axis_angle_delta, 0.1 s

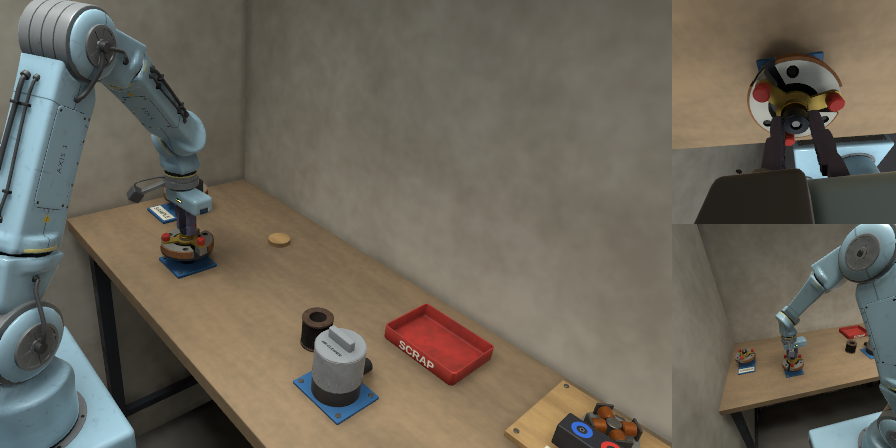R 435 216 91, 0 0 -100, 10 -99 0, 24. Camera -22 -714 633, 62 64 -46, 75 -66 9

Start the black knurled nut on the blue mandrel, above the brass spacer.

position: 0.7 -0.1 -0.1; rotation: -0.02 -0.01 -1.00 26.6; gripper: 0.0
